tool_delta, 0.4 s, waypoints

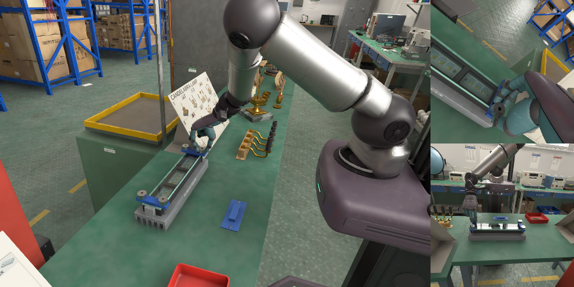R -27 462 782, 0 100 -1, -96 1 27, 16, tips 15 29 124, 24 60 126, 6 61 125, -10 43 56, -22 41 51. Base. Camera 1376, 2 49 87, 100 -4 0

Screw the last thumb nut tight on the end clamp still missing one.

R500499499499499564485t504518495i498490497m500494498r500499500l500500500 B500500500
